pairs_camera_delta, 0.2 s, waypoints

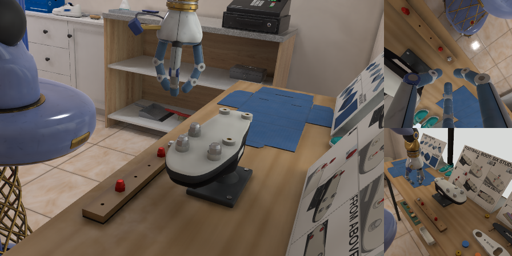R -33 -86 721, -9 92 38, 8 -37 92, 26, tips 0 -21 147, 18 11 146, -18 11 147. Base. Camera 356, 8 -92 -38

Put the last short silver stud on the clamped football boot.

position x=-7 y=+58 z=+29 rotation rx=+4.8 ry=-47.0 rz=-19.4 grip=-1 index index_x=+0 index_y=+0 index_z=+0 middle middle_x=+0 middle_y=+0 middle_z=+0 | base forward=+0 left=+0 turn_left=+0.1
